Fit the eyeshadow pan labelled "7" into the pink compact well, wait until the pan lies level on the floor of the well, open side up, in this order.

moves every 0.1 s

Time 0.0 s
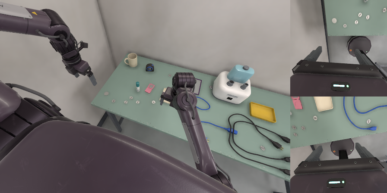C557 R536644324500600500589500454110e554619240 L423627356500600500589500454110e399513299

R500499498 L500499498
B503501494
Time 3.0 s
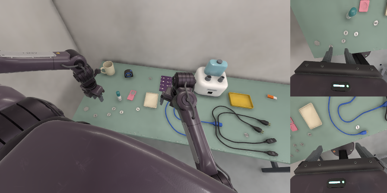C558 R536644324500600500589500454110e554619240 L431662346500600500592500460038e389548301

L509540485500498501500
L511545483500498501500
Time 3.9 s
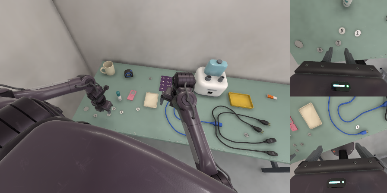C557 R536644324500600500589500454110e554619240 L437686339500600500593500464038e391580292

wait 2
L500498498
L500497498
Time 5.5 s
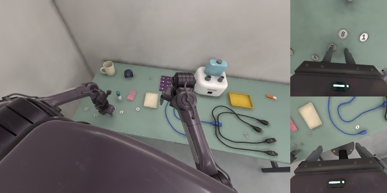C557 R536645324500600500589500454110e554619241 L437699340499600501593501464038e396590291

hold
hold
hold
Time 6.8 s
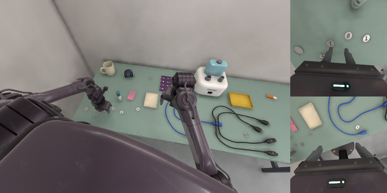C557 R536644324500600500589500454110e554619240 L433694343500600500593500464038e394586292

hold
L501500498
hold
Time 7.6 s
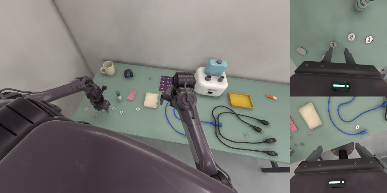C557 R536644324500600500589500454110e554619241 L430694346500600500593500464038e394585292

L491512507
L496512502
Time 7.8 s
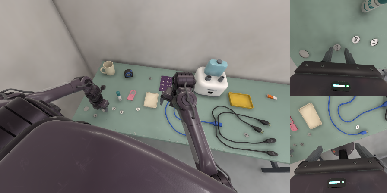C557 R536644324500600500589500454110e554619240 L428697347500600500593500464038e396587293

L499508500
L500504498
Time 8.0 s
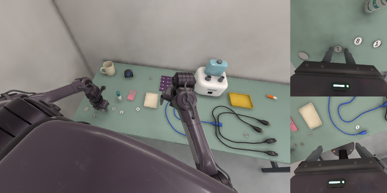C557 R536644324500600500589500454110e554619240 L428699348500600500593500464038e397589293

L500502499
hold
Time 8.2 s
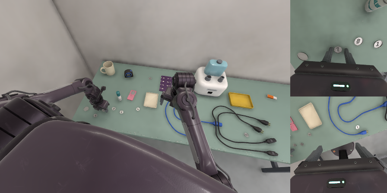C557 R536644324500600500589500454110e554619240 L427700348500600500593500464038e397589293

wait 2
L500500499
L500501499
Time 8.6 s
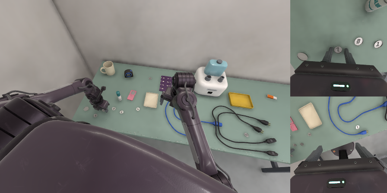C557 R536644324500600500589500454110e554619241 L427700348500600500593500464039e397589293

hold
hold
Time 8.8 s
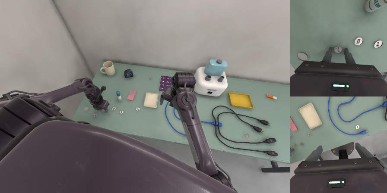C557 R536644324500600500589500454110e554619241 L427700348500600500593500464038e397589293

L500499499500499500496
L500498499
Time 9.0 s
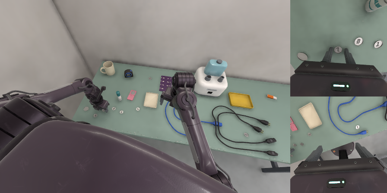C557 R536644324500600500589500454110e554619241 L427700348500600500593500464038e397589293

hold
L501498498500501500496
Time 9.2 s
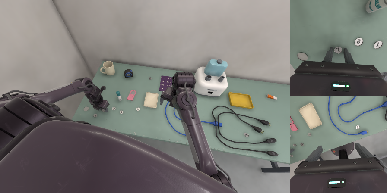C557 R536644324500600500589500454110e554619240 L427700348500600500594500465034e397589293

L501498498500500500496
L500498499501500500496
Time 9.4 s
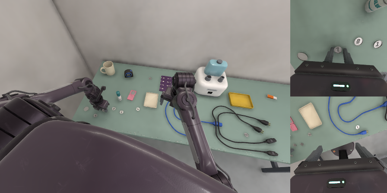C557 R536644324500600500589500454110e554619240 L428700348500600500593500464030e397589293

L500499499501500500496
L500499499500500500496
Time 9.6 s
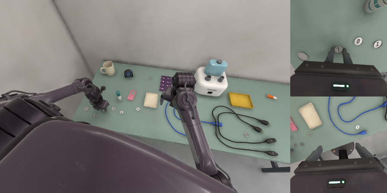C557 R536644324500600500589500454110e554619240 L427700348500600500593500464026e397589293

L500499499500500500496
hold
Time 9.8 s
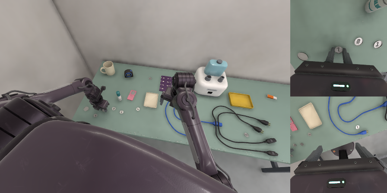C557 R536644324500600500589500454110e554619240 L427700348500600500593500464025e397589293

hold
L500484498500503501496
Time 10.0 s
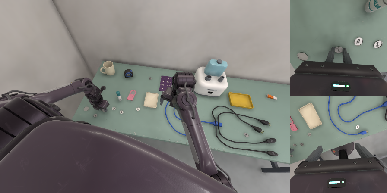C557 R536644324500600500589500454110e554619240 L427700348500600500593500464025e397589293

L500468498500506501500
L500457499500509500500
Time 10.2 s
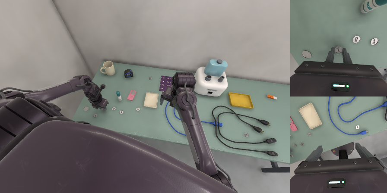C557 R536644324500600500589500454110e554619240 L427693348499600501592501460025e394584293

L503452499500510499500
L511453504499510500500
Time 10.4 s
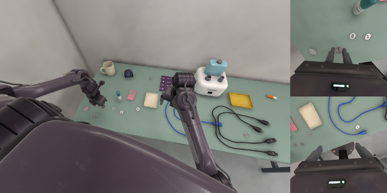C557 R536644324500600500589500454110e554619240 L428682348500600501588500453025e391576294

L521460510499511500500
L533473518500511500500e516515516
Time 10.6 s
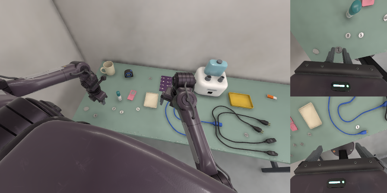C557 R536644324500600500589500454110e554619241 L432673351500600500584500446025e391574297

L541486522500510500500e526524523
L545494524500510500500e533522529
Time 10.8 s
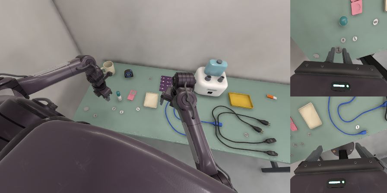C557 R536645324500600500589500454110e554619241 L441670356500600500579500439025e396579301

L546497525500511500500e536515532
L546498525500511500500e538509533
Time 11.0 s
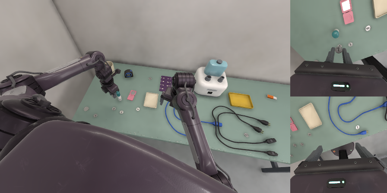C557 R536645324500600500589500454110e554619240 L451670361500600499574499433025e404583308

L546499524501511500500e539504532
L545503524501511500500e541501530
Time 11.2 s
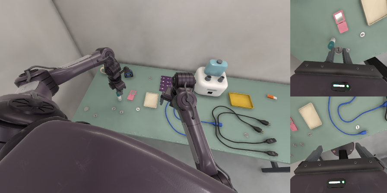C558 R536645324500600500589500454110e554619240 L461670367500600499568499426025e412583315

L541508522501510500500e543504524
L525516514501508500500e531507513
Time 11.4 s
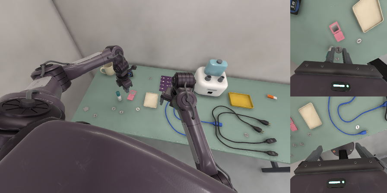C558 R536644324500600500589500454110e554619240 L470672372500600500562500421025e422584321

L509521504501506500500
L501514499
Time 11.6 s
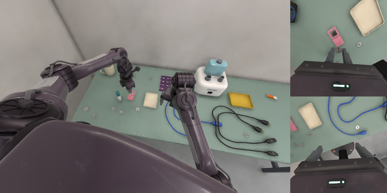C558 R535644324500600500589500454110e553619240 L472677374500600500558500418025e425585321

hold
hold
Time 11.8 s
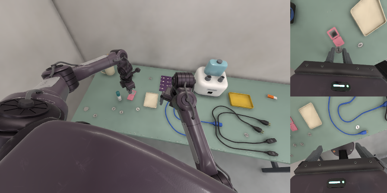C558 R536644324500600500589500454110e554619240 L473678374500600500557500418025e425586321

hold
hold
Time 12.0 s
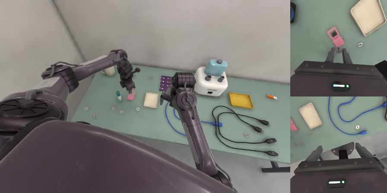C557 R536644324500600500589500454110e554619240 L473678374500600500557500418025e425586322

L501499499500501500500
L500508499
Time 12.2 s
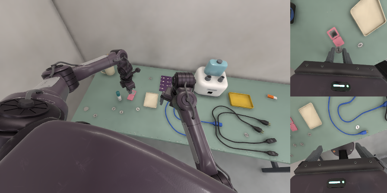C558 R536644324500600500589500454110e553619240 L473678374500600500557500418025e425586322

L500524500
L500535500
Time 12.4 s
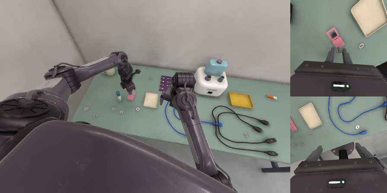C557 R536644324500600500589500454110e554619240 L473684374500600500557500418025e428588322

L501537499
L501530499
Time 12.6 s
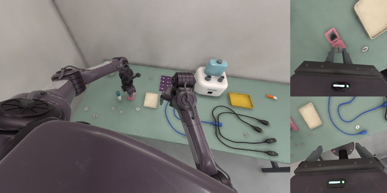C558 R536644324500600500589500454110e554619240 L473692374500600500557500418025e432591321

L501517499
L500507498
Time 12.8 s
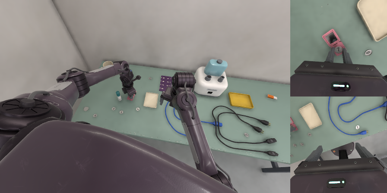C558 R536644324500600500589500454110e553619240 L473697374500600500557500418025e434592321

L499503498
hold
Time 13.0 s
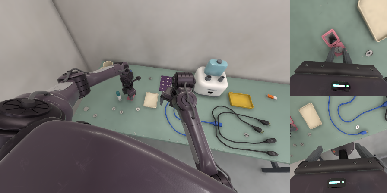C558 R536644324500600500589500454110e553619240 L473698375500600500557500418025e434593321

hold
hold
L500499498500500500514
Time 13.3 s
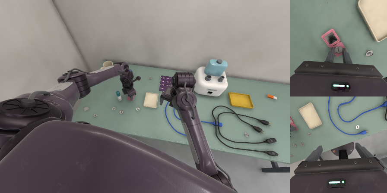C558 R536644324500600500589500454110e553619240 L473698375500600500557500418025e434593321

L500499498500500500507
hold
hold
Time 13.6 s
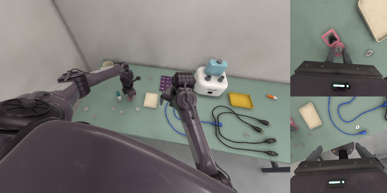C558 R536644324500600500589500454110e553619240 L473698374500600500557500418025e434593321

hold
hold
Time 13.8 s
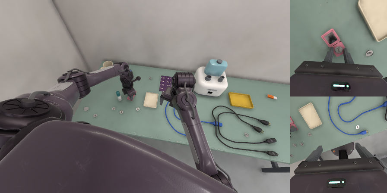C558 R536644324500600500589500454110e553619240 L473698374500600500557500418032e434593320

hold
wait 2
L502498497
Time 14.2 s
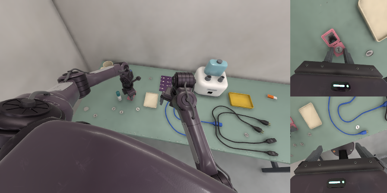C558 R536644324500600500589500454110e553619240 L473698374500600500557500418032e434593321

L503498496
L502498496
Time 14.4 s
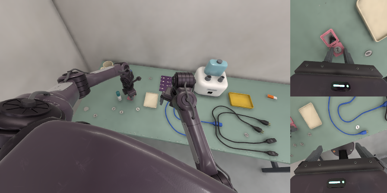C558 R536644324500600500589500454110e553619240 L473698374500600500557500418032e434593320

L501498496
hold
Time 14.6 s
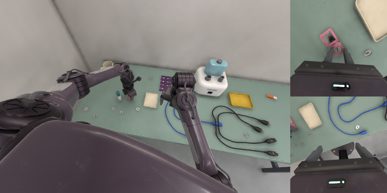C558 R536644324500600500589500454110e553619240 L473698373500600500557500418032e434593320

L500498498
L500493500
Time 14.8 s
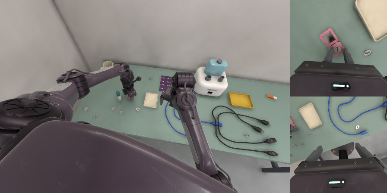C558 R536644324500600500589500454110e553619240 L473697373500600500557500418032e434593320

L499486500
L499472500
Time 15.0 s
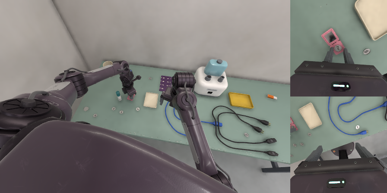C558 R536644324500600500589500454110e553619240 L473694373500600500557500418032e432592320

L499463500
L500474500
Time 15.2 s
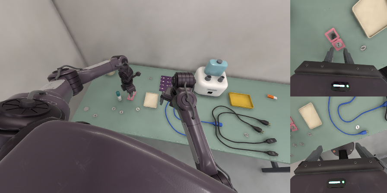C558 R536644324500600500589500454110e554619240 L473685374500600501557500418032e428589321

L501491499
hold
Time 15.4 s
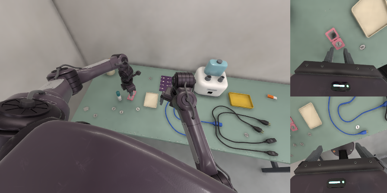C557 R536644324500600500589500454110e554619240 L473685374500600500557500418032e428588321

hold
L499483492500500500538
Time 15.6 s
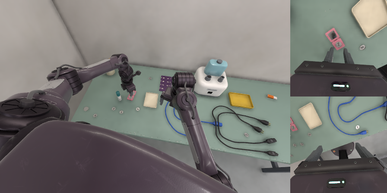C558 R536644324500600500589500454110e553619240 L473684373500600500557500418032e428588321

L497468484
L494472472
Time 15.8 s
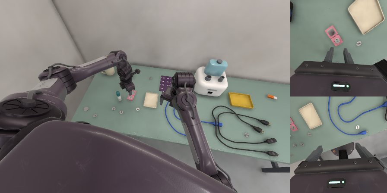C558 R536644324500600500589500454110e553619240 L472676370500600501557500418032e423586320

L494482464
L496491475
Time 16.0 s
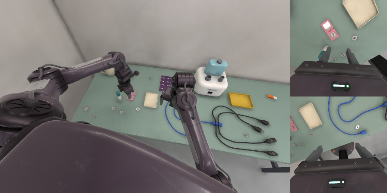C557 R536644324500600500589500454110e554619240 L471673363500600501556500417059e417585318

hold
hold
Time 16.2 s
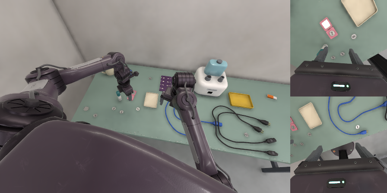C557 R536644324500600500589500454110e554619241 L471673362500600500557500418070e416584317

L502500499
hold
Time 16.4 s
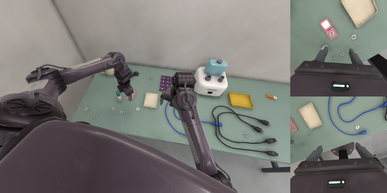C558 R536644324500600500589500454110e553619240 L471674362500600500557500418070e416585317

hold
hold
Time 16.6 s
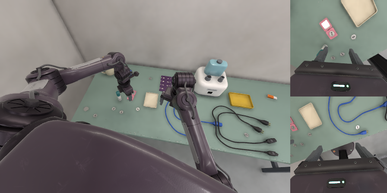C558 R536644324500600500589500454110e554619240 L471674362500600500557500418070e416585317

hold
L500499499
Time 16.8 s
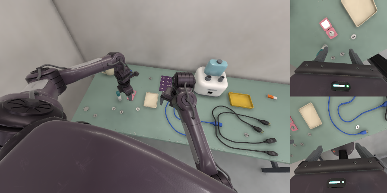C557 R536644324500600500589500454110e554619240 L471674362500600500557500418070e416585317

hold
hold
